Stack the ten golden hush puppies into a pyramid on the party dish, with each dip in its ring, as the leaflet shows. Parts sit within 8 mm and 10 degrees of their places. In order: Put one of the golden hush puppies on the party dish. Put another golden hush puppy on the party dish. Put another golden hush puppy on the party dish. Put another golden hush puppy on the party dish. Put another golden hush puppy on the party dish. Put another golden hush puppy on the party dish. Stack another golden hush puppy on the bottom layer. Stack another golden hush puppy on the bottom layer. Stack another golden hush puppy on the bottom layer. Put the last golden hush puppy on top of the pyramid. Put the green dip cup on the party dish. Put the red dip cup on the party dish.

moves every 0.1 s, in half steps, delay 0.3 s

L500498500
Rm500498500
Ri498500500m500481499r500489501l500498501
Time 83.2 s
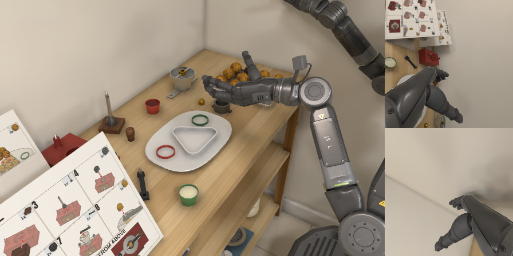C537 R575603591403483520520500598096t515488623i521606624m504606625r487607622l472604602e670665536 L521609455450484585583464542096t515512623i521394624m504394625r487393622l472396602e585655367

Ri496500500m500456485r500458494l502476507
R501498502i495500500m502444462r502436467l506446496
Ri496500500m502457456r503447447l507438468
Rm502480467r502475452l504460454
Rl502487464
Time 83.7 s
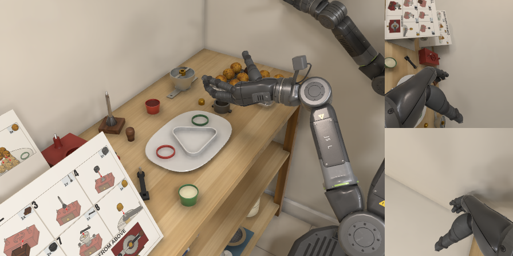C537 R575603591403483520520500598081t515488623i518606624m504563611r488565615l474579609e670665536 L521609455450484585583463542096t515512623i521394624m504394625r487393622l472396602e585655367

Rm500498493
Rm500500495r500500498
Rl501500498 B500504500
B502513500
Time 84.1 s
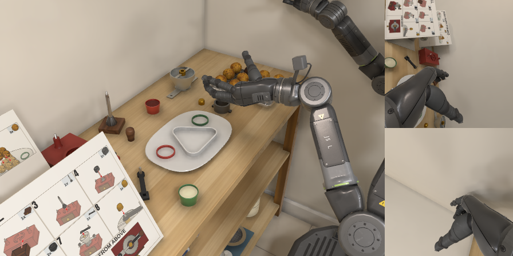C537 R575603591403483520520500598071t515488623i515605624m506543578r490540567l478539564e670665536 L521609455450484585583463542096t515512623i521394624m504394625r487393622l472396602e585655367

Rr500500499l500500498 B504526500
Rl500500498 B506539500
B507550500
Rl500500498 B507556500
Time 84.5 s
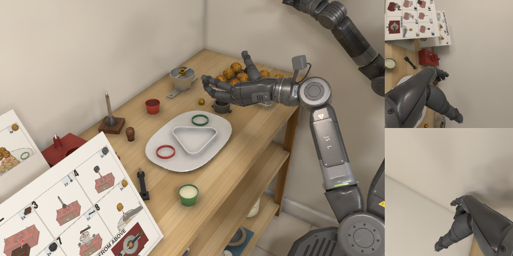C537 R573604589404483520520500598072t515488623i515605624m506543574r490540566l479539562e666664532 L519609453450484585583464542096t515512623i521394624m504394625r487393622l472396602e582655363

B508559499
B508559499
L504498505 B507555500
B506548500
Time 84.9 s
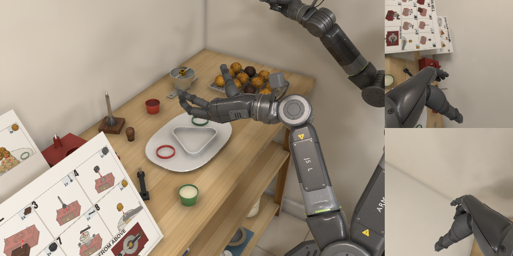C537 R556603569403483520520500598072t515488623i515605624m506543574r490540566l478539560e651665515 L502610434450484585583463542096t515512623i521394624m504394625r487393622l472396602e567655345

B505538500
B504527500
B502513500
hold
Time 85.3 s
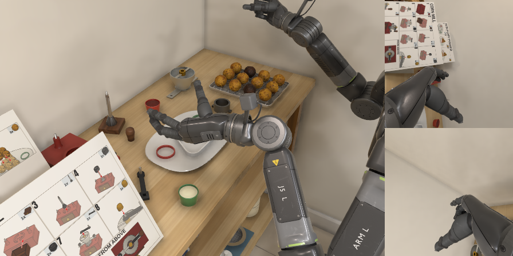C537 R543603553403483520520500598072t515488623i515605624m506543574r490540566l478539559e638665499 L489610418450484585583463542096t515512623i521394624m504394625r487393622l472396602e554655330

hold
hold
hold
hold
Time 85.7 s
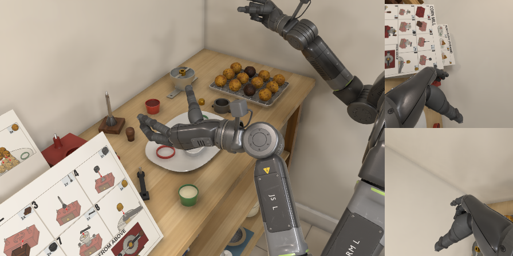C537 R542604553404483520520500598072t515488623i515605624m506543574r490540566l478539559e636664497 L487609417450484585583464542096t515512623i521394624m504394625r487393622l472396602e551655328

hold
hold
hold
hold
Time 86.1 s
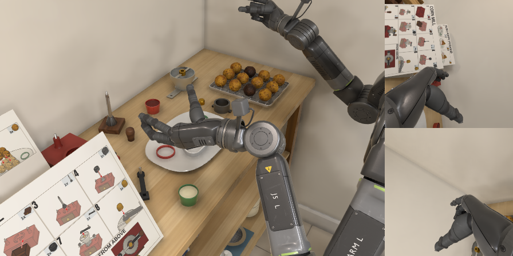C537 R541603552403483520520500598072t515488623i515605624m506543574r490540566l478539559e636665496 L487610416450484585583463542096t515512623i521394624m504394625r487393622l472396602e551655327

R504506505499500498500
R513526515497500490500
R531560530495502478500e545504504
R553596548493502464500e572504502
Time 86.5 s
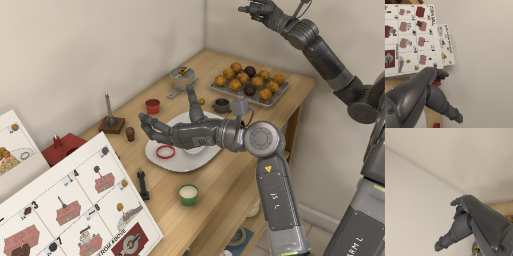C537 R541604552403483520520500598072t515488623i515605624m506543574r490540566l478539559e636665497 L487610416450484585583464542096t515512623i521394624m504394625r487393622l472396602e551655327

R577622557489502453500e598498505
R598634559489498445500e619486511
R613632552489494440500e628474512
R620620542489490438500e628462512
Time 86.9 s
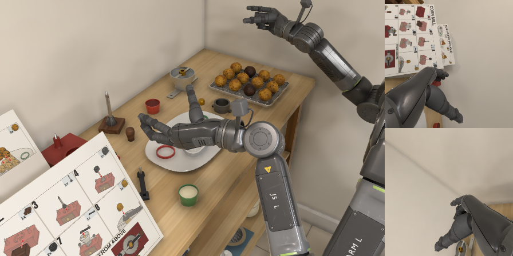C537 R550621560402505521521500598072t515488623i515605624m506543574r490540566l478539559e649665498 L487609416450484585583463542096t515512623i521394624m504394625r487393622l472396602e551655327

R616598528490488442500e618452515
R602574516492484450500e603448513
R584552507493484458500e582450514
R561532502496486468500e561456512
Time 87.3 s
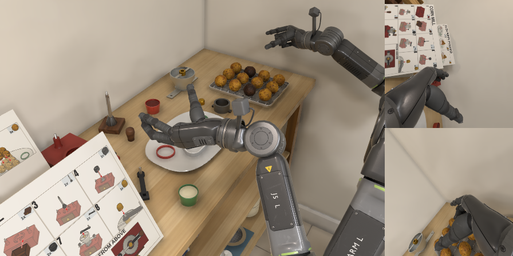C537 R574647568411544514515499599072t515488623i515605624m506543574r490540566l478539559e674658500 L487609416450484585583464542096t515512623i521394624m504394625r487393622l472396602e551655327

R538518501498490480500e538470509
R515506500499494490500e516484505
hold
hold
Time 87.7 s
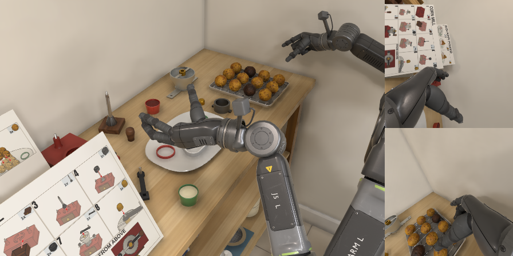C537 R588655569423563505506500600072t515488623i515605624m506543574r490540566l478539559e687650502 L487609416450484585583464542096t515512623i521394624m504394625r487393622l472396602e551655327

R498500501
hold
R498502501e494510495 L498502501e511518515
R498514501e476542483 L498514501e550574570
R498532501e459576471 L496532501e582622627
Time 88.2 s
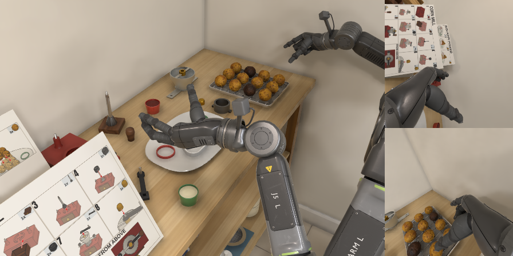C537 R588656569424564504505500600072t515488623i515605624m506543574r490540566l478539559e688649502 L487609416450484585583464542096t515512623i521394624m504394625r487393622l472396602e552655327

R498548501e451594465 L492544496496500501500e600636676
R498552501e450594468 L494556500498500501500e607616703
R498546501e454584473 L495560506499500498500e573584649
R497532499e456570480 L496550508e529552571
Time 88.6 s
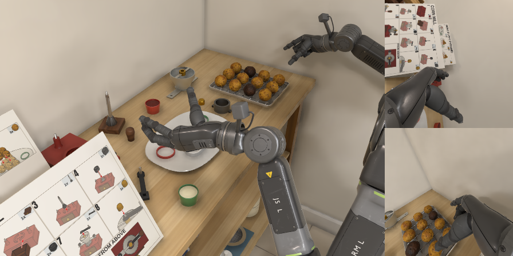C537 R588660569424564504505500600072t515488623i515605624m506543574r490540566l478539559e681661497 L487614416450484585583463542096t515512623i521394624m504394625r487393622l472396602e565674348

Re462546485 L494524502499498498500e499524515
Le497506503
R497496499
hold
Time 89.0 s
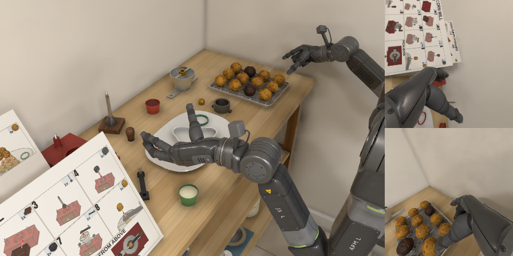C537 R589669569424564504505500600072t515488623i515605624m506543574r490540566l478539559e673675493 L487624417450485586583463542096t515512623i521394624m504394625r487393622l472396602e573686367

hold
hold
R493510498t500505501i500490501
R489522497t500511501i500484501
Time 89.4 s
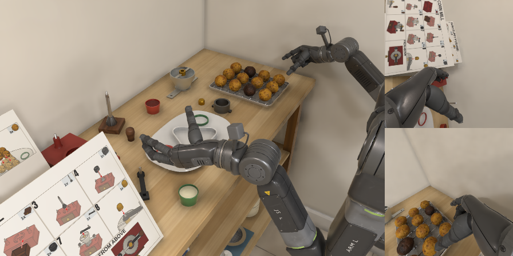C537 R588668569423564504505500600072t515488623i515605624m506543574r490540566l478539559e672676492 L486624417450485585583463543096t515512623i521394624m504394625r487393622l472396602e573686367

R484540495t500511501i500484501
R482550495t500513500i500487500
R482552497t500512500i500487500
R485544499t500513500i500487500
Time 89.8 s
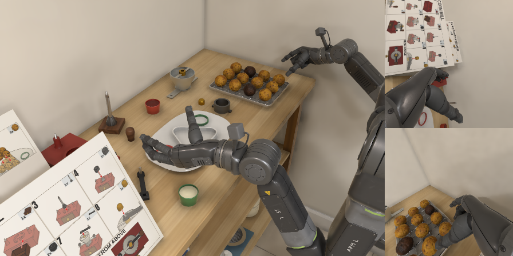C537 R587671569424564504505500600058t515495624i515593625m506543574r490540566l478539559e671677491 L486624417450485585583463543096t515512623i521394624m504394625r487393622l472396602e573686367

R489532499t500513500i500488500
R492522501t500511500i500488500
R496512499t500510500i500494500
Rt500505500i500501500
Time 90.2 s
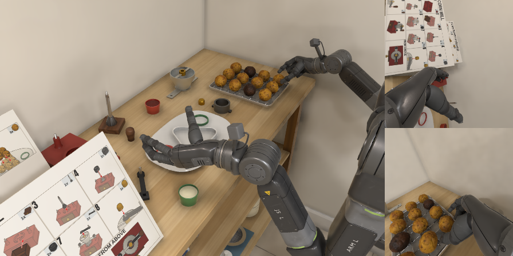C537 R584680568424564504505500600035t515510624i515577625m506543574r490540566l478539559e669679487 L486624417450485585583463543096t515512623i521394624m504394625r487393622l472396602e573686367

Rt500501499i500497499
Rt500505499i501491498m500500498r500501498l501501498
Rt499508499i501487498m500500497r500500497
R498498501l501501497
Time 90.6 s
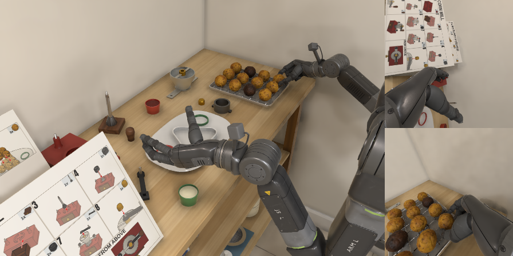C537 R584682568423564504505500600027t516517625i515574626m506543574r490540566l478539559e669679486 L486624417450485585583463543096t515512623i521394624m504394625r487393622l472396602e573686367

R497482499t499510499i501487498m500500497r500500497
R495462497m500500497r500500497l501500498
R484432488t501511499i501489498m500500497l500500498
R467416477500498500500m500500497r500500497l500500498
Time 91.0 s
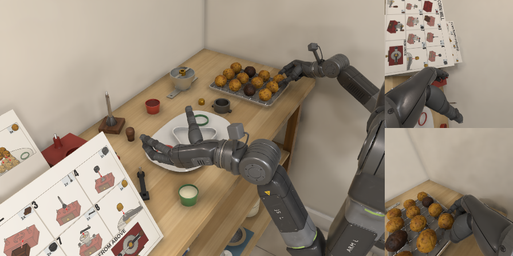C537 R584682568424564504505500600025t515517624i516571625m506543571r490540563l479540557e669679487 L486624417450485585583463543096t515512623i521394624m504394625r487393622l472396602e573686367

R445414459500494500500
R427428443500490500500m500500497r500501497l500501498
R414446433500490500500
R408460428500490500500m500500497r500501498l500501498
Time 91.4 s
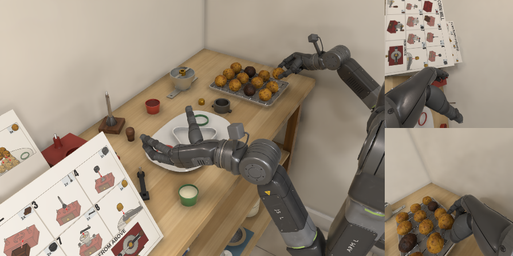C537 R580670565423564503504500600025t515517624i516570625m506543567r490540560l479540554e664678492 L486624417450485585583463543096t515512623i521394624m504394625r487393622l472396602e573686367

R405472425500488500500e433504509
R404480423498488501500e434504502
R404490421498488501500m500501499r500501499l500501499
R404494421500488500500
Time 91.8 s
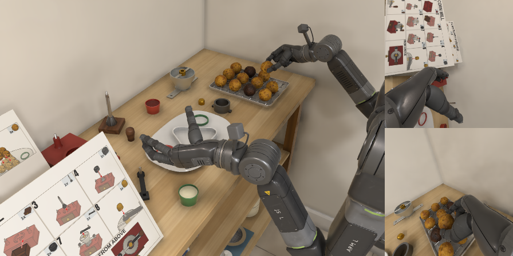C537 R564660552423564498498500600025t515517625i515570625m506543564r490541557l478541552e651679495 L486624417449485585582463543096t515512623i521394624m504394625r487393622l472396602e573686367

R404500423500488500500
R402502424500488500500m500501500r499501499e431500482
R402506424500490500500e446492500
R404508423500490500500e455486516
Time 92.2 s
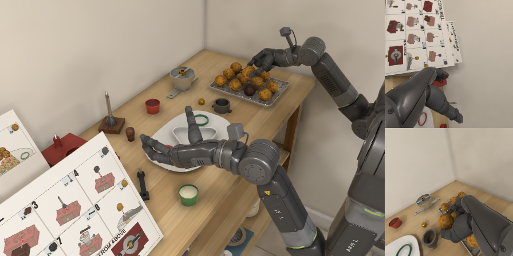C537 R545658536424564492489500599026t515517625i515570625m506544563r490542556l478542551e637680492 L486624417449485585582463543096t515512623i521394624m504394625r487393622l472396602e573686367

R407514425500488500500e458482520
R407518425501488502500e455480518
R407522425501488502500e452478520
R407524427498490501500e450470526
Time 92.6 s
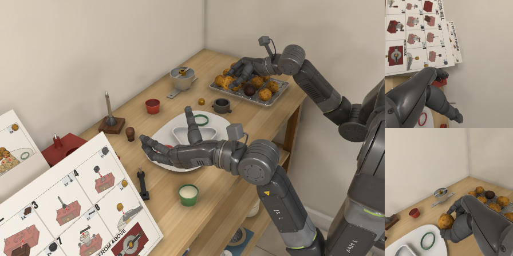C537 R526660521425565487483500598026t515517625i515570625m506545563r489543556l478542551e627678493 L486624417449485585582463543096t515512623i521394624m504394625r487393622l472396602e573686367

R407530427498490501500e446464530
R412534429500490500500e446460530
R426542438500492500500e450468516
R441542452500494500500e460484492
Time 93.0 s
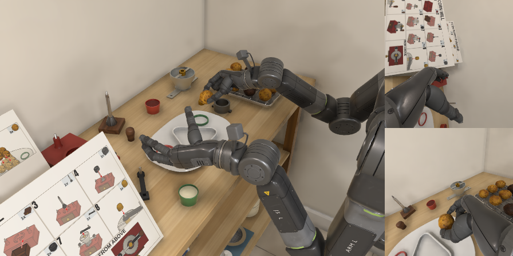C537 R507664506426564481475500597026t515517625i515570625m506545563r489543556l478542551e616672498 L486624417449485585582463543096t515512623i521394624m504394625r487393622l472396602e573686367

R461538468e475498481
R479532481e488504481
R494516494e497502490
R499506498498500501500t502511498r500501500e501502496
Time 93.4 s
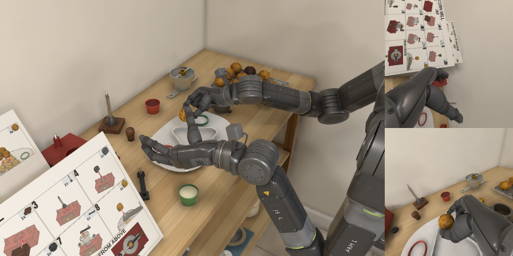C537 R493673494427565478470500596026t515517625i515570625m506545563r489543556l478542551e608668498 L486624417449486585582463543096t515512623i521394624m504394625r487393622l472396602e573686367

hold
hold
hold
hold
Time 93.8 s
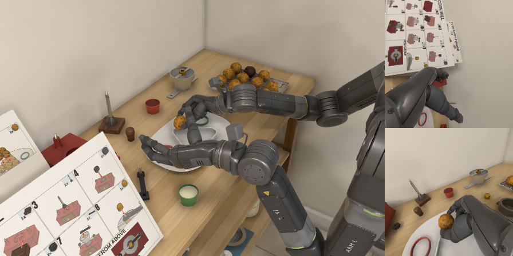C537 R491676493427564477470500596026t515517624i515570625m506545563r489543556l478542551e608669496 L486624417450485585582463543096t515512623i521394624m504394625r487393622l472396602e573686367

hold
R503496501
hold
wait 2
R502506499
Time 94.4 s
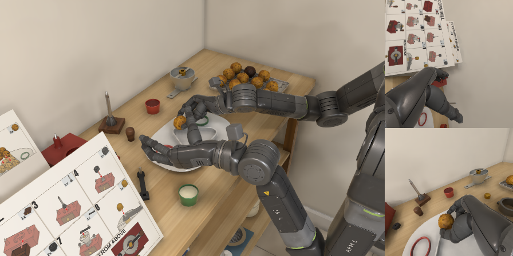C537 R491676493427564477470500595026t516517624i515571625m506545563r490543556l478542551e608669496 L486624417450485585582463543096t515512623i521394624m504394625r487393622l472396602e573686367

R504516499
R504524499
R502524499
R500520500
R500516500
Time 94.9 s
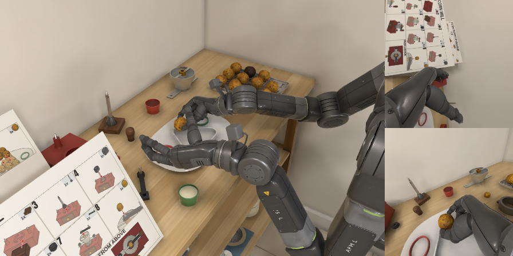C537 R492679493427564477470500596026t516517624i515571625m506545563r490543556l478542551e609670496 L486624417450485585582463543096t515512623i521394624m504394625r487393622l472396602e573686367

R499510503
R495506506
hold
hold
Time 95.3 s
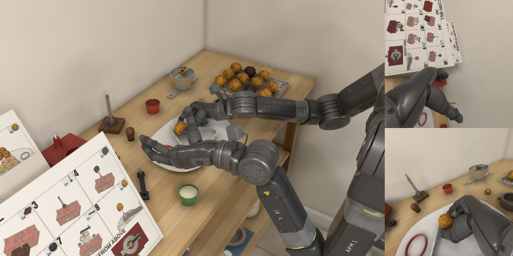C537 R491682493427564477470500595026t516517624i515571625m506545563r490543556l478542551e610671495 L486624417450485585582463543096t515512623i521394624m504394625r487393622l472396602e573686367

hold
hold
hold
hold
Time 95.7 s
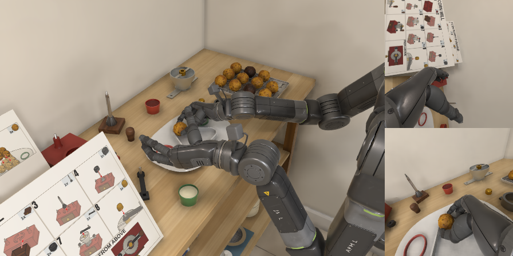C537 R491683493427564477470500595026t516517624i515570625m506545563r490543556l478542551e609670495 L486624417450485585582463543096t515512623i521394624m504394625r487393622l472396602e573686367

R501502502
Rt499511499
hold
hold
R500500500t499506499i500495499 L494498489500498500500e492498475
